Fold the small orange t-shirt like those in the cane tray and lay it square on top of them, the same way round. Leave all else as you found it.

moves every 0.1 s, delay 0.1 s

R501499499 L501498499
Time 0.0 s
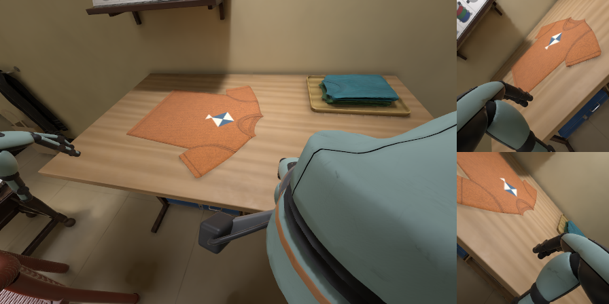C548 R515563280500600500523500597080t513490603i518589604m503590605e584510264 L413557296500600500477500403080t513510603i518411604m503411605e362550228 E514527

E503490
E509466
E518432
E526402
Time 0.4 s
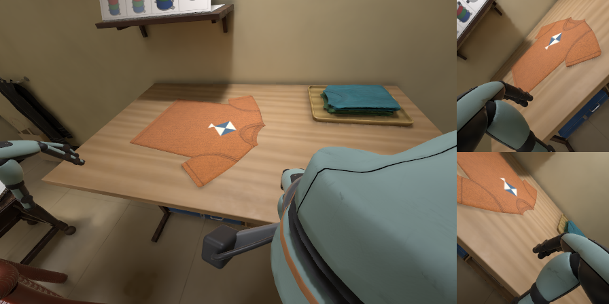C543 R516565278500600500525500597080t513490603i518589604m503590605e584511262 L415558297500600500475500403080t513510603i518411604m503411605e362551230 E515522

E530384
E530383
E526401
E518433
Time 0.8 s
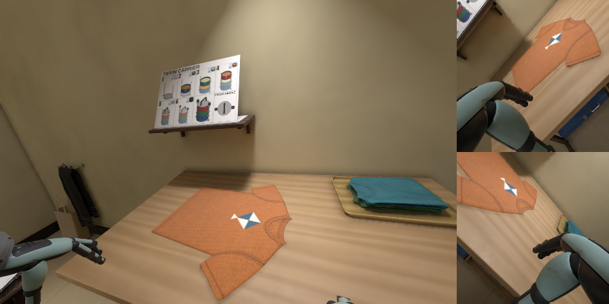C515 R521576273500600500536500593080t513490603i518589604m503590605e587523249 L422570304500600500464500407080t513510603i518411604m503411605e362562243 E522495

hold
hold
hold
hold
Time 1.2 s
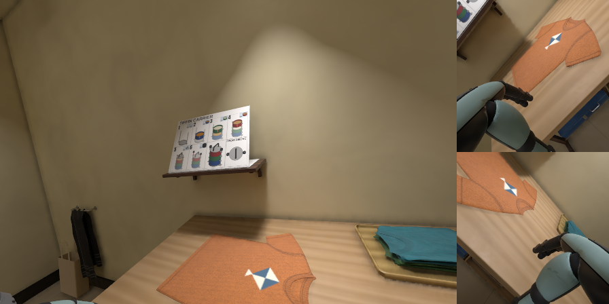C505 R523580273500600500540500592080t513490603i518589604m503590605e587527245 L425574307500600500460500409080t513510603i518411604m503411605e362566250 E525485

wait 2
L500498498
R500494498e499492496 L500494498e499493498
R499486497501500500500e497476489 L500487497501500500500e498481494
R499478496e495464483 L499478496e496469491
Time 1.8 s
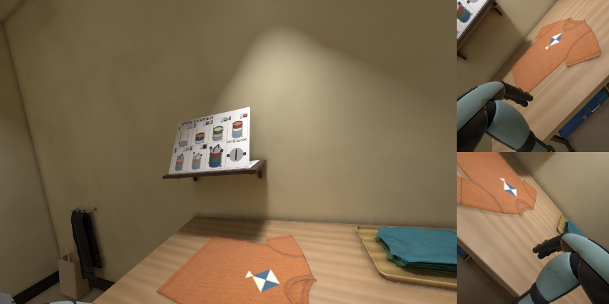C505 R523580273500600500540500592080t513490603i518589604m503590605e587526244 L425573308500600500459500409080t513510603i518411604m503411605e362566250 E525485

R500473496501500500500e495460481 L499472496e496463492
R500471498e495462481 L500470497501500500500e497462496
R501475500e496469485 L501475499e498467497
R502481500500500500500e497476490 L501481500e498473497
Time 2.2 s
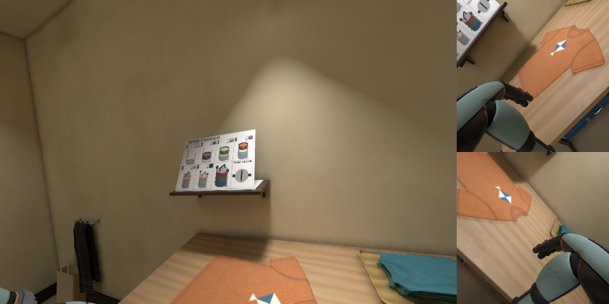C501 R526582281500600501541499591080t513490603i518589604m503590605e588523244 L429576316500600501459501409080t513510603i518411604m503411605e365566256 E525485

R501482500e496476491 L501481500e498473498
R500481499e496475491 L501480499500500500500e498472498
R501480499e496475490 L501479499e499472499
R501482499e496476491 L501481499500500500500e499474500
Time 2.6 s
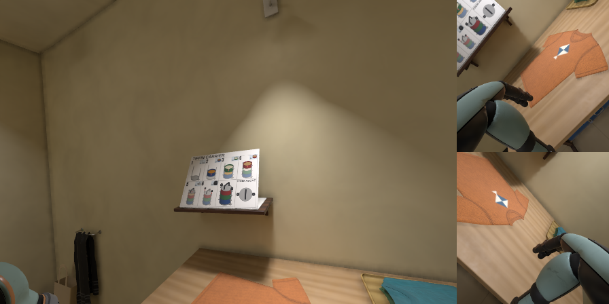C498 R530586288501600501542499591080t513490603i518589604m503590605e589524246 L433580324500600501458501409080t513510603i518411604m503411605e367566263 E525485

R502487500499500501500e496479494 L501487500e499476499
R502494501e496485497 L501494501499500500500e499483499
R501499500
hold
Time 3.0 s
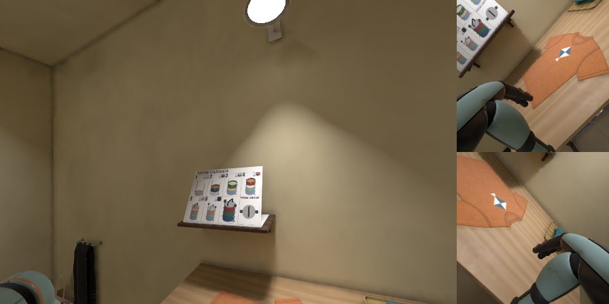C496 R533592294500600500542500591080t513490603i518589604m503590605e590524249 L436586331500600500458500409080t513510603i518411604m503411605e369566269 E525485

hold
hold
hold
B502503500
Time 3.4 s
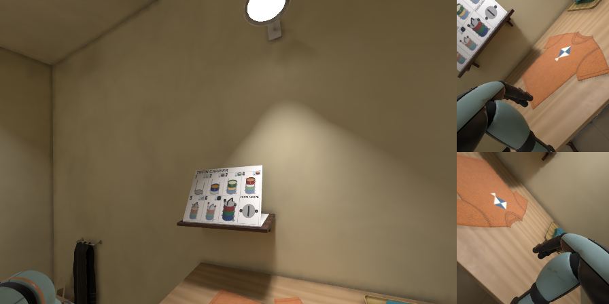C496 R533592294500600500542500591080t513490603i518589604m503590605e590524248 L436586330500600500458500409080t513510603i518411604m503411605e369566268 E525485

B508511500
B516521500
B522531500
L497502505 B528539500
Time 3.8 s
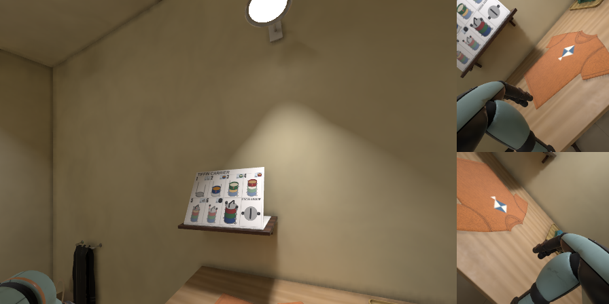C495 R533592295499600500542500591080t513490603i518589604m503590605e590524249 L436585332500600500458500409080t513510603i518411604m503411605e369566269 E525485

B533545500
B536549500
B537551500
B537551501
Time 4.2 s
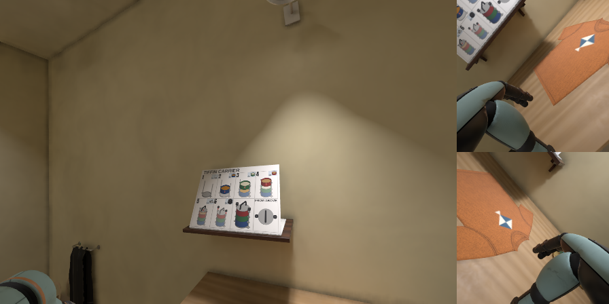C496 R533592294500600500542500591080t513490603i518589604m503590605e592524245 L436586331500600500458500409080t513510603i518411604m503411605e371565265 E525485

B535548501
B532544500
B528539500
B522531500
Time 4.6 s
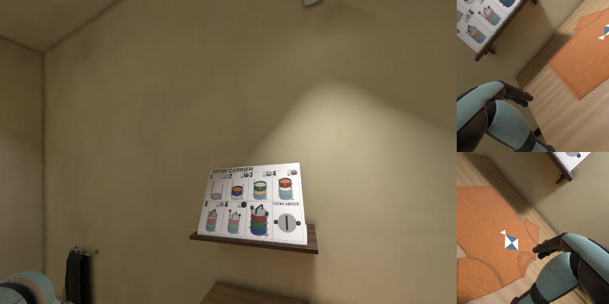C496 R533592293500600500542500591080t513490603i518589604m503590605e592523245 L437586330500600500458500409080t513510603i518411604m503411605e371565265 E525485

B515521500
B508511500
hold
hold
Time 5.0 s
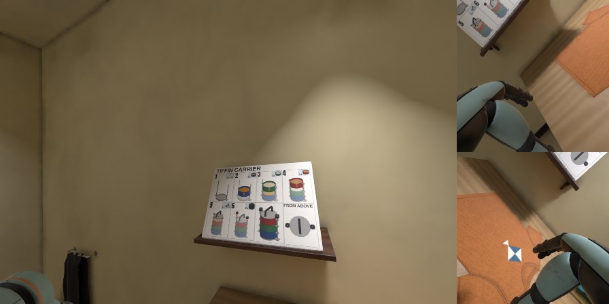C496 R534592293500600500542500591080t513490603i518589604m503590605e592523246 L437586329500600500458500409080t513510603i518411604m503411605e370565267 E525485

hold
hold
hold
hold
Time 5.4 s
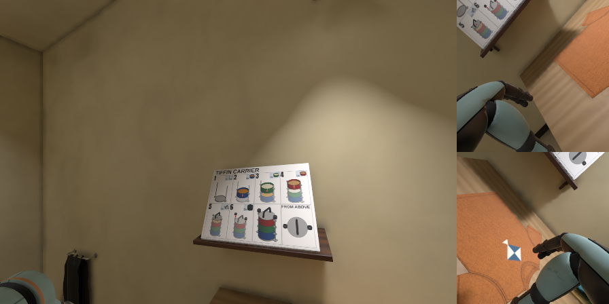C496 R533592294500600500542500591080t513490603i518589604m503590605e590524249 L436586331500600500458500409080t513510603i518411604m503411605e369566269 E525485

hold
hold
E499502
E491517
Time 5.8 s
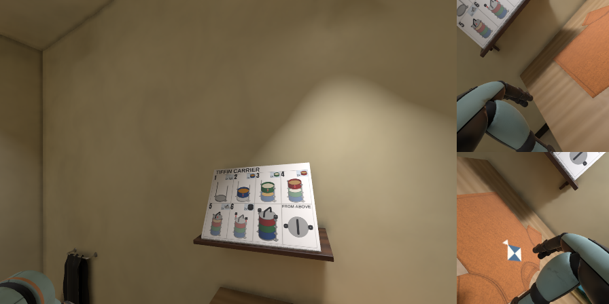C496 R533592294500600500542500591080t513490603i518589604m503590605e590524248 L436586330500600500458500409080t513510603i518411604m503411605e369566268 E525485

E476545
E458579
E442609
E432630
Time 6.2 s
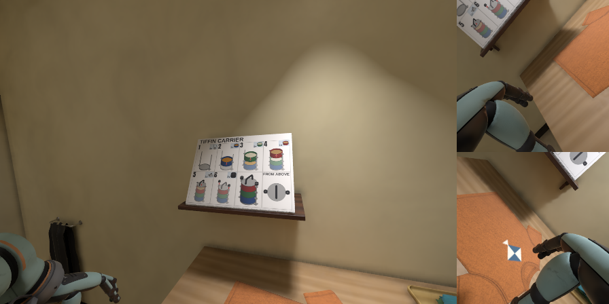C509 R526587296500600500531500595080t513490603i518589604m503590605e588518257 L426581322500600500468500405080t513510603i518411604m503411605e366560252 E519497

E428637
E432630
E442609
E459577
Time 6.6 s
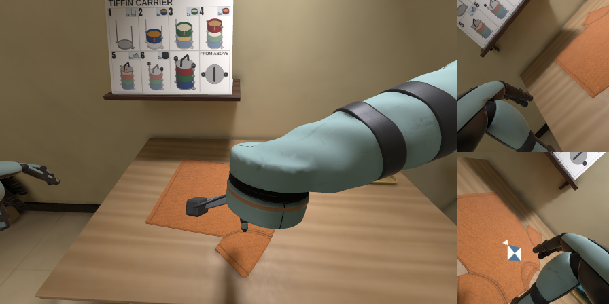C542 R504573303500600500502500600080t513490603i518589604m503590605e575505284 L401567298500600500497500400080t513510603i518411604m503411605e364547214 E501530

R501499499
hold
hold
hold
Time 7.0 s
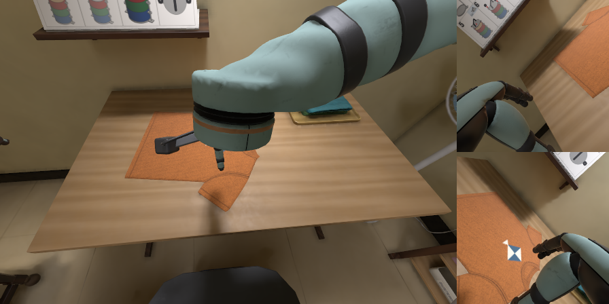C554 R496569306500600500491500600080t513490603i518589604m503590605e568501295 L394563290500600500508500400080t513510603i518411604m503411605e366543203 E495542

hold
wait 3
R498500498498500502500
R492503496494500505500
R485507494490501509500e500514509
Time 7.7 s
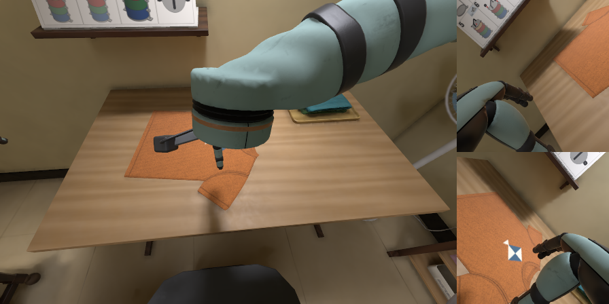C554 R495569306499600499491501600080t513490603i518589604m503590605e568501295 L394563290500600500508500400080t513510603i518411604m503411605e366543203 E495542

R478509492485502514500e500519511
R471508491481504519500e501527514
R466506490476505523500e502533515
R461502490471508527500e504540516
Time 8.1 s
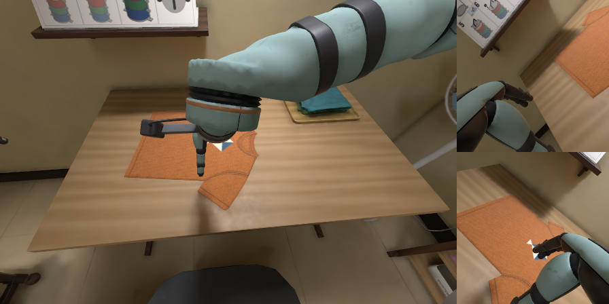C554 R485573302479595478492521597080t513490603i518589604m503590605e568510300 L394563290500600500508500400080t513510603i518411604m503411605e367543203 E495542

R457494494466511532500e505549516
R456484502462516537500e509556514
R460475516457521541500e511561510
R469468535452525544500e511566505
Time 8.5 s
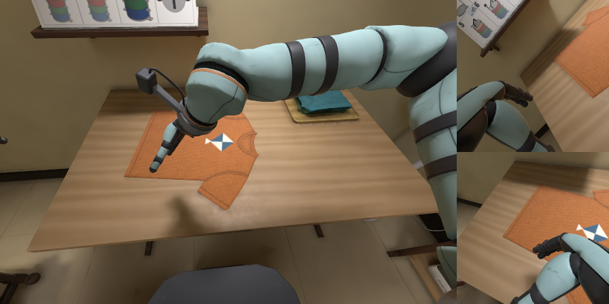C554 R465570299436555446488562578080t513490603i518589604m503590605e570529306 L394563290500600500508500400080t513510603i518411604m503411605e367543202 E495542

R485465560449531546500e514571498 L501498499
R508472586446537548500e515575490
R537489610443543550500e517576482
R569501619436546555500
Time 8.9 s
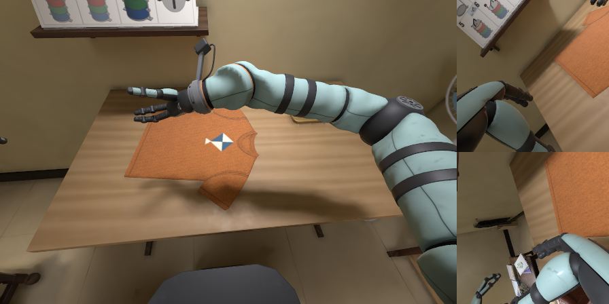C554 R456554325409465476459587529080t513490603i518589604m503590605e576558306 L394563290500600500508500400080t513510603i518411604m503411605e367543202 E495542

R589498607426540563500
R599499587423529572500
R603515569428524579500e502539477
R595530553435522580500e496531481
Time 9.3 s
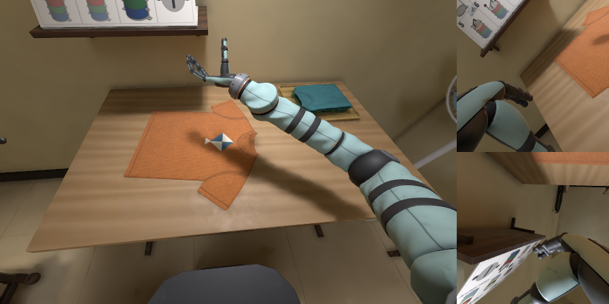C554 R493552374478442578405530496080t513490603i518589604m503590605e581582296 L394563289500600500508500400080t513510603i518411604m503411605e366543202 E495542

R561525536445517575500e483518493
R517512520454512565500e469504507
R488506509458509556500e462494514
R479507502462511543500e461489515
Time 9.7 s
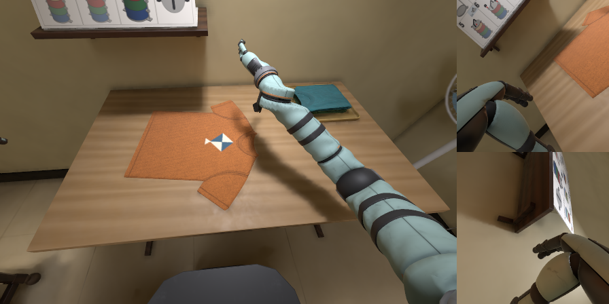C554 R520565393520530593430438535080t513490603i518589604m503590605e575590293 L394563290500600500508500400080t513510603i518411604m503411605e366543202 E495542

R484511497468514526500e463488512
R491513494473514512500e467488509
R496514490475513506500e471489507
R501524487475513506500e478494503
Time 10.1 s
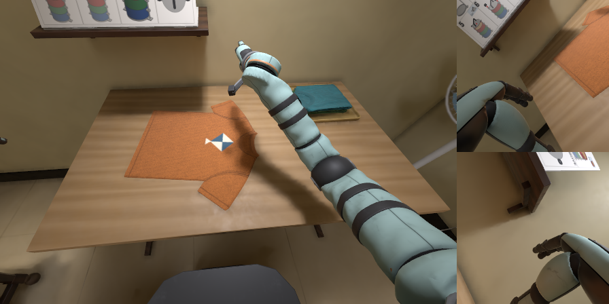C554 R513572392511577563469442576080t513490603i518589604m503590605e561585298 L394563290500600500508500400080t513510603i518411604m503411605e367543202 E495542

R508539485473513509500e485501498
R515550482472513511500e492508495
R517551480474512510500e497511493
R515543482479510508500e499510494
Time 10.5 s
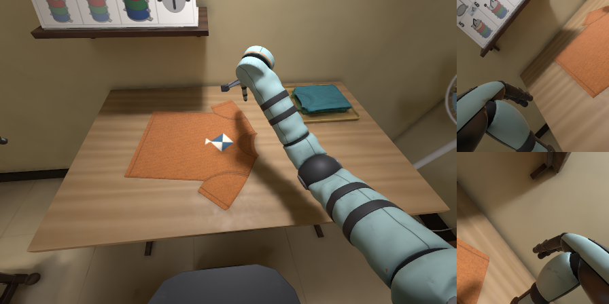C554 R515590384508596525492476597080t513490603i518589604m503590605e554586297 L394563290500600500508500400080t513510603i518411604m503411605e367543202 E495542

R510529485485507506500e499506496
R506516490491504503500
R503505495496501501500
hold
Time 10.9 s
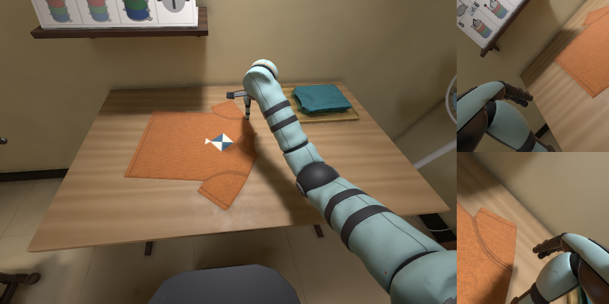C554 R519604377500600501504499600080t513490603i518589604m503590605e554590295 L394563290500600500508500400080t513510603i518411604m503411605e366543202 E495542

hold
hold
R501499500
hold
R501498499 Le498510505
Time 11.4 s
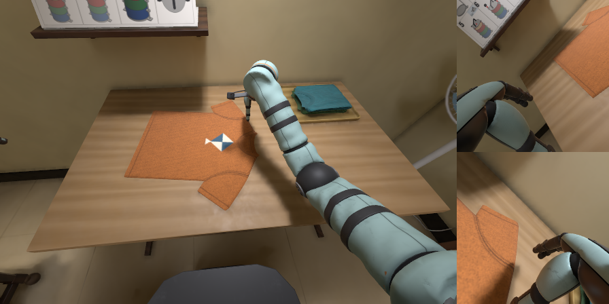C554 R519605377500600500504500600080t513490603i518589604m503590605e554590295 L394563290500600500508500400080t513510603i518411604m503411605e366543202 E495542

Le497519511
Le497521513
Le499519512
Rt500502501i500498501m500498500 L502500501t500498501i500502501m500502500e499519515
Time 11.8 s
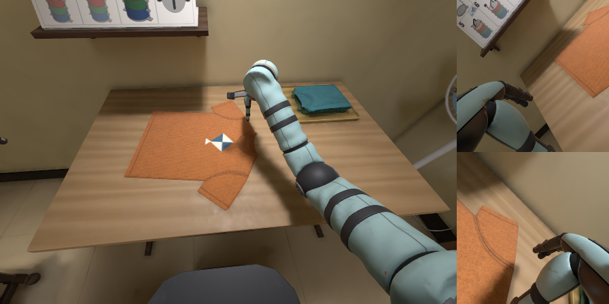C554 R519605377500600500504500600080t513490603i518589604m503590605e554590295 L394563290500600500508500400080t513510603i518411604m503411605e366549206 E495542

R501500499t500507501i500493501m500492500 L508509514t500493501i500507501m500508500e498509518
R501502499t500511501i500489501m500488500 L515521529500501500500t500489501i500511501m500512500
R501504499t500507500i500489500m500488500 L518527536500502500500t500493500i500511500m500511500
R501504499t500505500i500496500m500495500 L518528537t500495500i500504500m500505500
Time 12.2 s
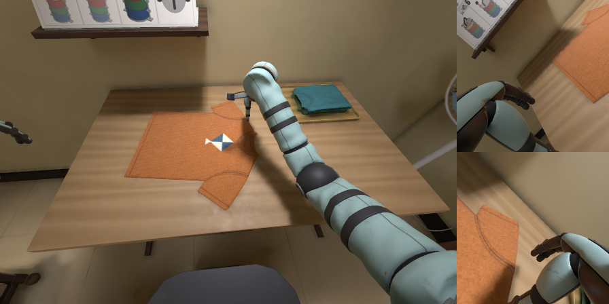C554 R519606377500600500504500600070t513498605i518580606m503581605e554590295 L398570299500600499507499400069t513502605i518420606m504420605e365553214 E495542

R501503499t500501500m500499500 L517526536501501500500t500499500m500501500e501472529
R502502499t500511501i500495501m500497500 L514524534t500489501i500505501m500504500e502487534
R501502499t500503500i500499500m500499500 L513523534502501500500t500497500i500501500m500501500
R501503499t500514500i500492500m500495500 L514523535502502500500t500485500i500509500m500505500
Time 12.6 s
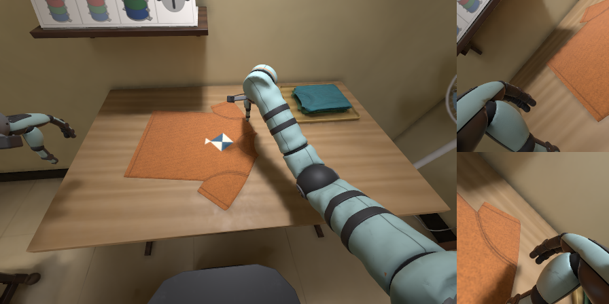C554 R519608377500600500504500600059t513504605i518575606m504576605e554591294 L404582314500600499506499400059t513496605i518425606m504424605e365543226 E495542

R501504499t500498499i500502499m499500500 L516523536501502500500t500502499i500499499m500499500
R501503499t500497500i500501500m500501500 L516522536m500499500
R501503499m500502500 L514521535501501500500
R501503498i500501500 L513520534501502500500t500504500
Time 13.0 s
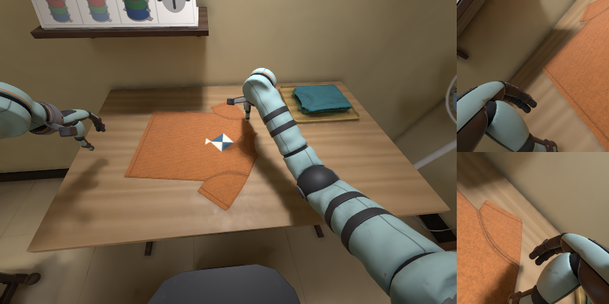C554 R519610377500600500504500600057t513505605i518575606m503575605e554591293 L410592330500600499504499400057t513494604i518426605m504424605e369558244 E495542

R501503498 L513519533501502500500
R501503498 L512517533
R501503499 L511517533501501500500
R501503499 L511517532501502500500
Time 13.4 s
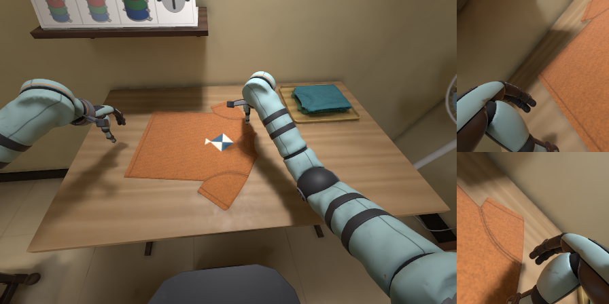C554 R519612377500600500504500600059t513503605i518575605m503576605e555592293 L415601345500600499501499400060t513497604i518425605m504424605e377568257 E495542

R501503499 L511516532
R501503499 L510515532501501500500
R501503499 L509515531501501500500
R501503499 L509514531501501500500
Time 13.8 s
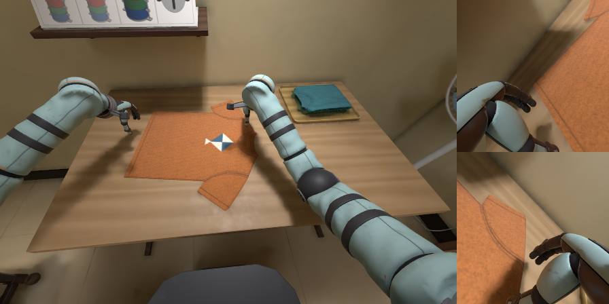C554 R519614377500600500504500600060t513503605i518575605m503576605e555593292 L419608360500600499499499400060t513497604i518425605m504424605e387574268 E495542

R501503498 L508513531501501500500
R501503498 L508512530501501500500
R501503499 L507511529501501500500
R501503499 L506510528
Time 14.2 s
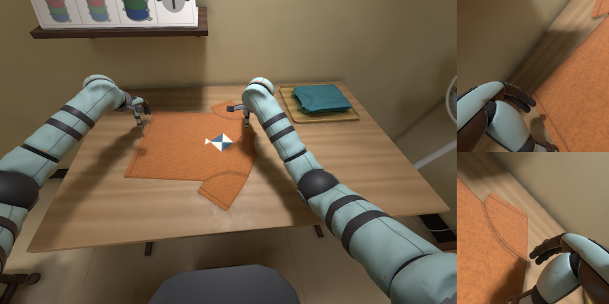C554 R519616377500600500504500600060t513503605i518575605m503576605e555594292 L423614373501600499497499400060t513497604i518425605m504424605e399575278 E495542

L504507519501501501500
hold
R500498498
hold
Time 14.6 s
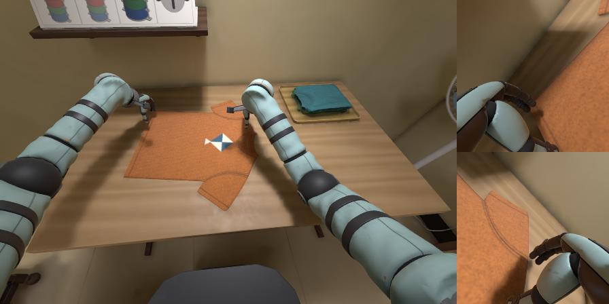C554 R519617377500600500504500600060t513503605i518575605m503576605e555594291 L424617380500600499496499400060t513497604i518425605m504424605e407573284 E495542

hold
L501499499
R501498499
R501497498
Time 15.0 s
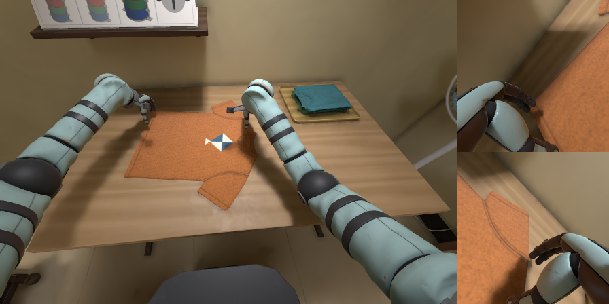C554 R519617377500600500504500600060t513503605i518575605m503576605e555594291 L424617380500600500496500400060t513497604i518425605m504424605e408574285 E495542

R501497498
hold
hold
R501504499 L501504498
R501510499 L501509498
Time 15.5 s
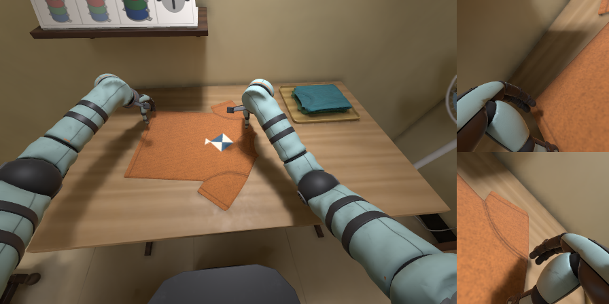C554 R519617376500600500504500600060t513503605i518575605m503576605e555594291 L424617380500600500496500400060t513497604i518425605m504424605e408574285 E495542

R501511499 L500510498
R500508499 L500508499
R500506498 L501506499
R501505498 L501504498
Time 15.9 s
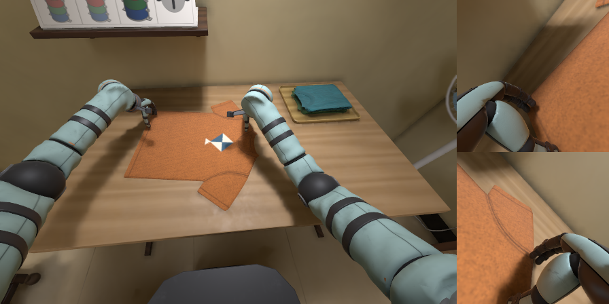C554 R519622377500600500504500600060t513503605i518575605m503576605e556595290 L424622380500600500496500400060t513497604i518425605m504424605e409575284 E495542

R501503499 L500503498
R501502499 L501502498
R500501499 L501501498
R501501499 L501500499
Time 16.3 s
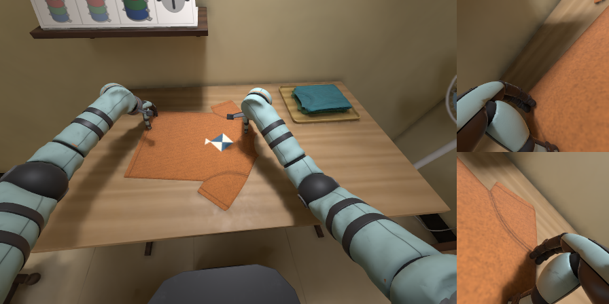C554 R519624377500600500504500600060t513503605i518575605m503576605e556596290 L424624380500600500496500400060t513497604i518425605m504424605e409576284 E495542

L501500499m500501500
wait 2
Rt500502500i500497500m500497500 Lt500496500i500505500m500504500
Rt500504500i500496500m500495500 Lt500495500i500506500m500505500
Ri500495500 Lt500495500i500506500
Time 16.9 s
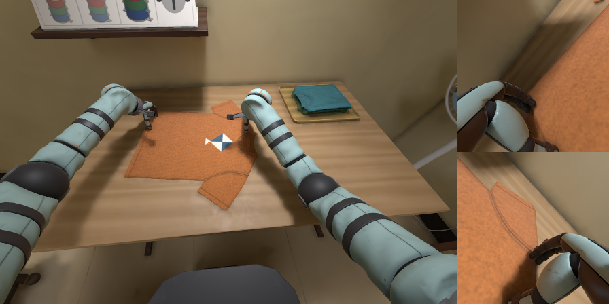C554 R519624377500600500504500600059t513503605i518575605m503576605e556596291 L424624381500600500496500400059t513497604i518425605m503424605e410576285 E495542

Ri500495500m500495500 Lt500495500i500506500m500505500
Rt500504500i500495500m500495500 Lt500495500i500506500m500505500
Rt500504500i500495500m500495500 Lt500495500m500505500
Rt500504500i500495500m500495500 Lt500495500i500505500m500505500
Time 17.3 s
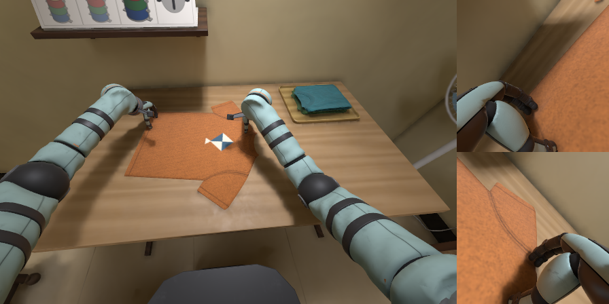C554 R519624377500600500504500600052t513505605i518571605m503570605e556596291 L424624381500600500496500400048t513492604i518432605m504430605e410576285 E495542

Rt500504500i500495500m500495500 Lt500495500i500505500m500504500
Rt500505500i500495500m500495500 Li500505500m500504500
Ri500495500m500495500 Lt500496500i500504500m500504500
Rt500505500i500495500m500495500 Lt500496500i500504500m500504500
